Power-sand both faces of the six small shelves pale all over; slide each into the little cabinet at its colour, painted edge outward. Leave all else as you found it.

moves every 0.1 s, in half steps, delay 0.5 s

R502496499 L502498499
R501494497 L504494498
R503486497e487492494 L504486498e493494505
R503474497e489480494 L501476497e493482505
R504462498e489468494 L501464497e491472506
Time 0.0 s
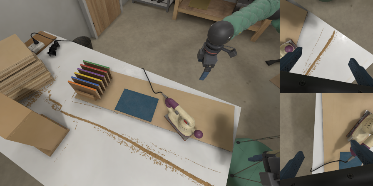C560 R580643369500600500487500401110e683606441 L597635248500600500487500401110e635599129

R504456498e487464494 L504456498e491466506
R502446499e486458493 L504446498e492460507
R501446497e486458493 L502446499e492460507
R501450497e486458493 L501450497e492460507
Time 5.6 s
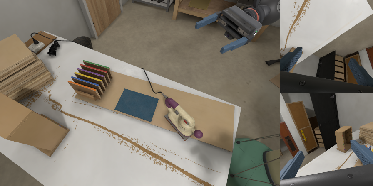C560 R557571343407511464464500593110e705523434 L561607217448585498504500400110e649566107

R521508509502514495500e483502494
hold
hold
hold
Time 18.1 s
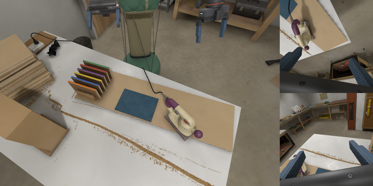C560 R471594384505531405400502496104e366516479 L582615383512592462594502533110e668565491

R580598532514516498500e626550412 L449548395519486510500
R577596531514518498495e620560419 L450546397518488508497
R578598533516518498500e622568427 L450544404516488508500
R578598533516516498500e618576435 L457538414516488507500
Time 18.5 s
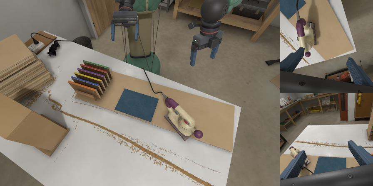C560 R489615390492541409400503510099e393518460 L572627360508597478590502543097e650568470

R579596535514516498500 L468528437511492506500
R576592534514516497496 L477514460506494504500
R566578529512514497500 L491502482
R553562524510512498500
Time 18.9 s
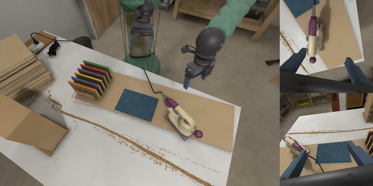C560 R506637396482551416403502522094e419528444 L562637338503600493586501551091e627575451

R535540516506508498500 L497496503
R516522508504504498500 L497496503500500500500
R504506505
R498500501
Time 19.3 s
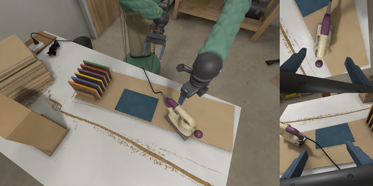C560 R522657402473559424406501534090e440543434 L558642328500600500583500556091e613580444

hold
hold
hold
hold
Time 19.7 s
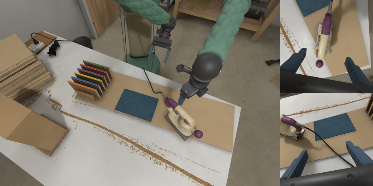C560 R527663405470562427407500538090e447549431 L558642328500600500583500556091e612580443

hold
R496498502
hold
hold
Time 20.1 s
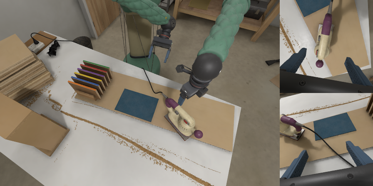C560 R527663404471562427407500537090e447549431 L558642328500600500583500556091e613580444

hold
L497510499500500500497
L500526496500500500492
L502550488499498498500
L504568483499498498495
L503582480500496500500
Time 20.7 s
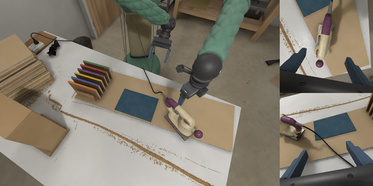C560 R527663404471562427407500537090e446549431 L558642328500600500583500556091e613580444

L505584481500496500497
L503576486
L503566490
L501552497
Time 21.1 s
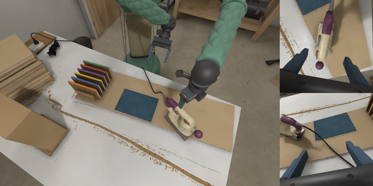C560 R527663404471562427407500537090e446549431 L558652325500600500583500557078e610586442

L498546501
L497540503
L497536503
L497522503
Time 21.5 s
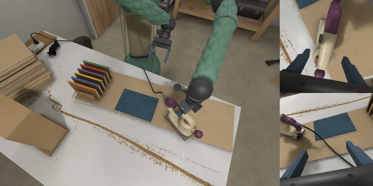C560 R527663404471562427407500537090e446549431 L559668321500600500581500558075e606594440

L499508503
L499498503
L499496503500500500460
L497494503500500500460
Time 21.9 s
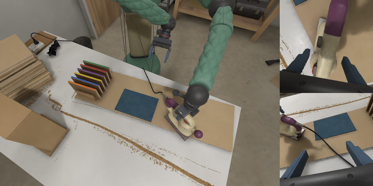C560 R527663404471562427407500537090e446549431 L559679321500600500581500558075e604601439

L497496503500500500460
L497496503499498498467
hold
L499498503500500500500
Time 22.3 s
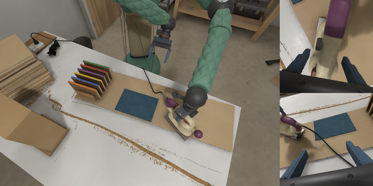C560 R527663404471562427407500537090e446549431 L559681321500600500582500558069e604602439

L499498503500500500490
L499498503500500500490
L499498503500500500490
hold
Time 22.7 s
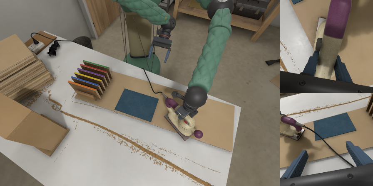C560 R527663404471562427407500537090e446549431 L559681321501600500581499559035e604602439

hold
hold
hold
L497488503
L497476503500502500500
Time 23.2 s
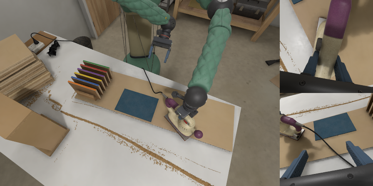C560 R527663404471562427407500537090e446549431 L559681321500600500581500559034e604602439

L499460507500504500500
L502442514500508500500
L509442533498520501500
L515448554498534501500e538480513
Re505510496 L525464567500544500500
L524474570500548500500
L526482574500550500500
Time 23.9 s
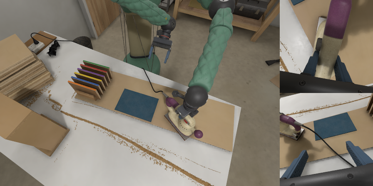C560 R527664404471562427407500537090e446549431 L560678321500600501582499557034e605601439

L523484573502550499500
R496500500 L523484573502552499500
R492502497 L523482573500550500500
R482516482504500498500 L524480570500546500500
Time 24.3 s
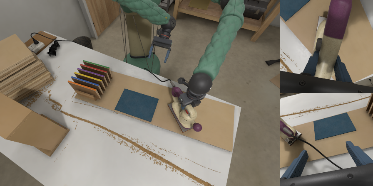C560 R528663405471561427407500537090e447548432 L564671334500600500596500528034e623593447

R470534463506500498500 L518480560502540499500
R453556442507498497500 L512482545502532499500
R442570426510498494500e425580474 L506486530500522500500
R438576417512498493500e407604473 L504486516499512498500
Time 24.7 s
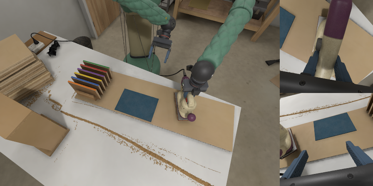C560 R527664404471562427407500537090e446549432 L570670350500600500600500491034e638591456

R438578417513498495500e404626476
R437578418511498495500e416616484 L497486503500502500500
R439574423511498495500e439592492
R451566433509498494500e445596497
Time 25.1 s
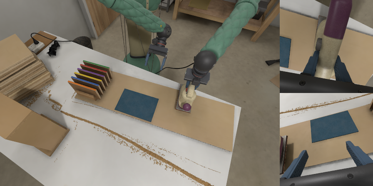C560 R519675392473567431407500537090e435558428 L573669360500600500595500467034e646591462

R458562444507498495500e458594498
R471554466e486568497
R488540486502498499500e505544496
R497534499 L499486503
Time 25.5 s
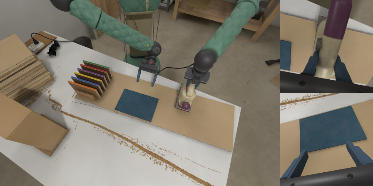C560 R507690376475573436407500536090e419575425 L573669360500600500594500465034e647591463

R499526503
R505518513
R513506523
R526506537
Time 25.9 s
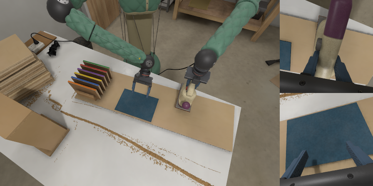C560 R500705365477577440406500535090e410591425 L574669360500600500594500465034e647591463

R532506543
R535506549
R535506549
R535506549
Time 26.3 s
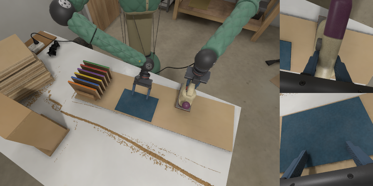C560 R501708367477576439406500535090e411593425 L574669360500600500594500465034e647591463

R535506549e538514493
R535506549e536514494
R533506549
R531506546
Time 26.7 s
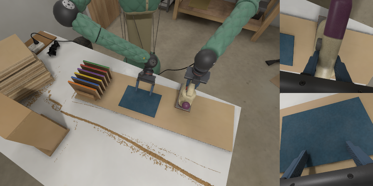C560 R507708375477576439406500535090e416594424 L574669360500600500594500465034e647591463

R527506539
R518506529
R510506520
hold
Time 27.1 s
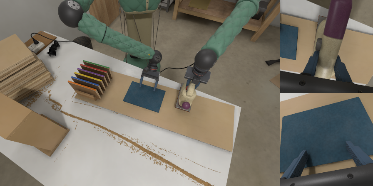C560 R514708383477576439406500535090e422595423 L574669360500600500594500465034e647591463

hold
hold
hold
hold
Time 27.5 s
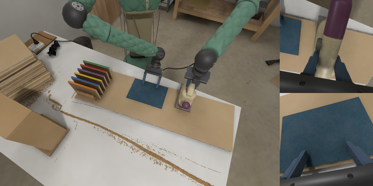C560 R518708387477575439406500535090e425596423 L574669360500600500594500465034e647590463

hold
hold
hold
hold
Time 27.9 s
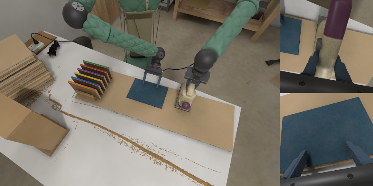C560 R518708387477575439406500535090e425596423 L574669360500600500594500465034e647590463

hold
hold
hold
hold
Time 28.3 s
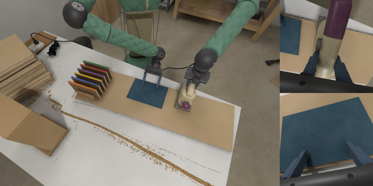C560 R518708387477575438406500535090e425596423 L574669360500600500594500465034e647590463

R500500506502500499500
R497492503500500500500
R495466504
R489438505502500499503
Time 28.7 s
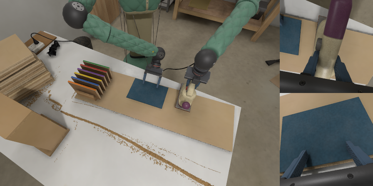C560 R518708388477575439406500535090e425596423 L574669360500600500594500465034e647590463

R461426499496504502500e468456506
R427430491490508506507e461454509
R399432480485510510500
R388434474482512514505
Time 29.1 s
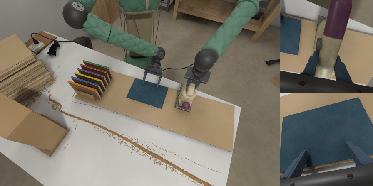C560 R518706388477575438406500535090e425594423 L574669360500600500594500465034e647591463

R378438472480512515500
R379436473478512515504e444462521
R377434472478514515500e425488524
R379434473478514515503e420502526
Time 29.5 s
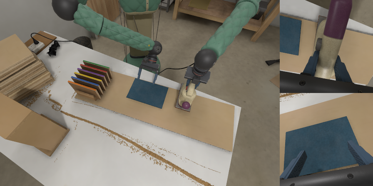C560 R505691385471570435408499539097e414583425 L574669360500600500594500465034e647591463

R373440474478514515500
R375444475477512513500
R373452474476514514500
R373460474476514516500e440512527
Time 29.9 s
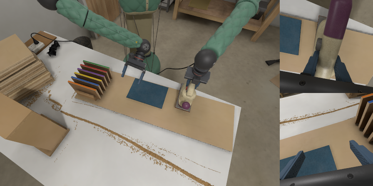C560 R480678379458556428412496548106e399574430 L574669360500600500594500465034e647591463

R373466474476514516500e430530530
R368470473476514516500e419556535
R367472474476514516500e419560539
R367472476476514516500e426560541
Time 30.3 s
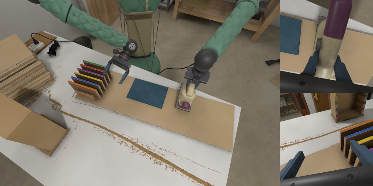C560 R456667374448542425417496555109e385572436 L574669360500600500594500465034e647591463

R377474479478512515500e429570544
R388476480480512515500e434576544
R419480485483508511500e465552525 Le483504485
R442484489488506507500
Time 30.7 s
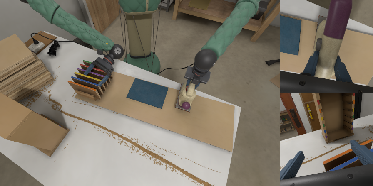C560 R426660367435520426425497566109e363578448 L574669360500600500594500465034e647591463

R474488495
R492498501
R502496504498500501500
hold
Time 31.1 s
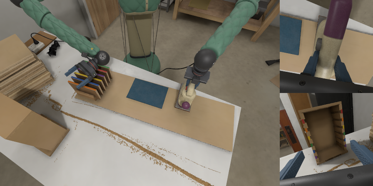C560 R402656362428503431431499572109e348590458 L573669360500600500594500465034e647591463

hold
hold
hold
hold
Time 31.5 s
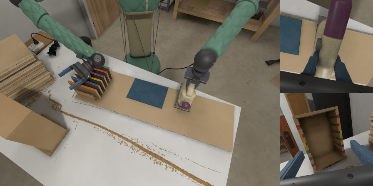C560 R398655361427500431431501573109e346590459 L573669360500600500594500465034e647591463

R503496503
hold
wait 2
R497500465501490502460e504532494
R491504424501480502460
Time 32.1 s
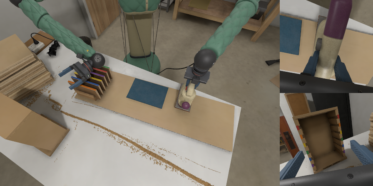C560 R399655361427500431431501573109e347590459 L573669360500600500594500465034e647591463

R482510393500474500460
R482508376500468500460
R482510369500466500479
R483508373500468500500e521536478
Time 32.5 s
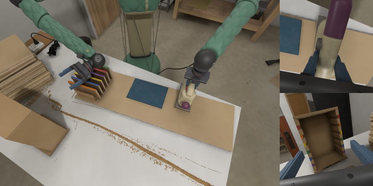C560 R399655360428500431431501572109e347590459 L573669360500600500594500465034e647591463

R481504400500476500500e523534476
R477502423501486502500
R478496440
R477494449500496500500
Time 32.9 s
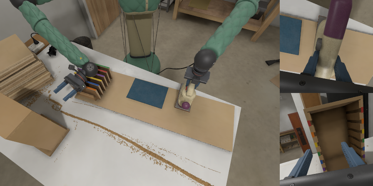C560 R395658333445500416416500555069e347595459 L573669360500600500594500465034e647591463

R476494451
R477494453
R477494453e545512462
R478494455
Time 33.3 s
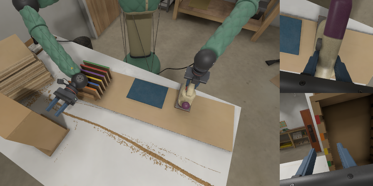C560 R390660315454500411411499546049e350599456 L573669360500600500594500465034e647591463

R480494461
R486496476500500500466
R493494488
hold
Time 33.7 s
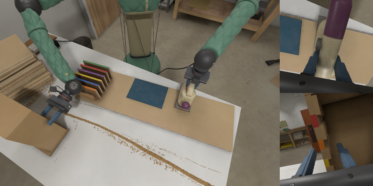C560 R385660304455500411411500545049e354600453 L573669360500600500594500465034e647591463

hold
R499496503500500500491
R499496503500502500491
R499496503500502500491
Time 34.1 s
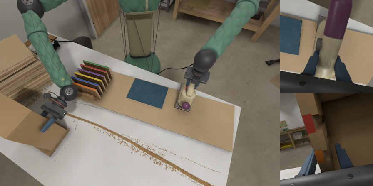C560 R382660297455500410410500545020e357600450 L573669360500600500594500465034e647591463

hold
hold
hold
hold
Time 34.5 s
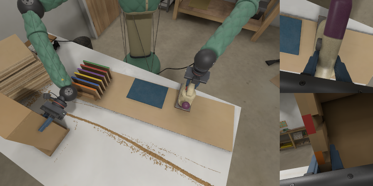C560 R382660297456500410410500544018e357601450 L573669360500600500594500465034e647591463

R503492501
R506490500
R517488495
R530486488
R548486480
R563486474
R570484471
R570484471e568510460
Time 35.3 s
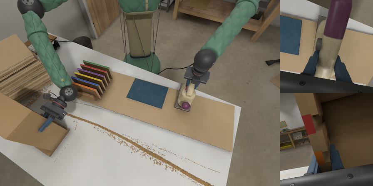C560 R382660297455500411411500545018e357601450 L573669360500600500594500465034e647591463

R567484473
R569484474
R569484474
R569484472
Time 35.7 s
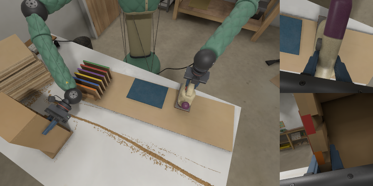C560 R391660292452500412412500548018e365602444 L573669360500600500594500465034e647591463

R569484472
R571484473
R571484473e580520468
R567484473e580520470
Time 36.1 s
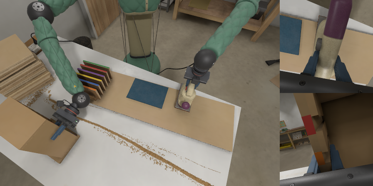C560 R403659286453500412412499547018e375603438 L573669360500600500594500465034e647591463

R567484475e590528466
R569484474e586530472
R566484476
R556486479
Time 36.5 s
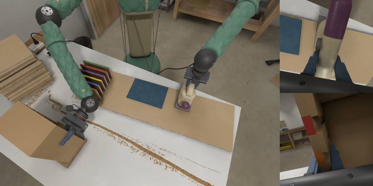C560 R414659280453500412412500547018e386605433 L573669360500600500594500465034e647591463

R544490486498492501500
R527494493498494501510
R516496498498496501504
R512500502500496500532
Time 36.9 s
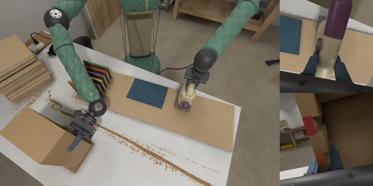C560 R425659274452501412412500548018e398607429 L573669360500600500594500465034e647591463

R502502504
R504500505
R509498518
R514494535
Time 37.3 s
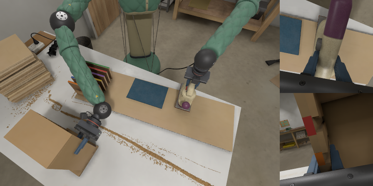C560 R431659272454500411411500546028e403609427 L573669361500600500594500465034e647590463

R525492561
R534494579500500500504e490500502
R531496587499502498500e487494505
R523496590503506490516
